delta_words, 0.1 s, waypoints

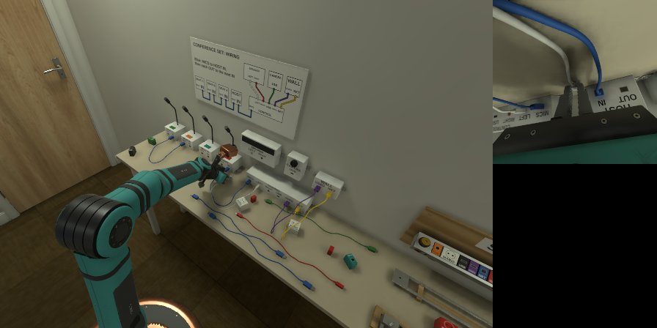R -52 860 889, 53 68 51, -69 0 73, 11. Base. Camera 880, 3 65 76, 100 -5 0

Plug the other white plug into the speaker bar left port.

R up 7 close 11 B500500500
